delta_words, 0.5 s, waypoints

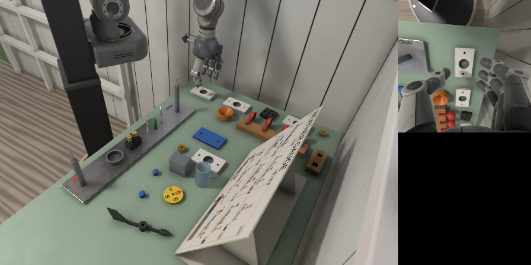R 45 581 964, 0 100 1, 53 -1 85, 63, tips 0 -45 175, 30 42 178, 0 42 178, -30 43 178. Base. Camera 665, 3 68 74, 100 -4 0

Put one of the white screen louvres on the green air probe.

R left 1 down 21 near 1 tipright 1 open 5t500498500i500502500m500503500r500502500 B500500500
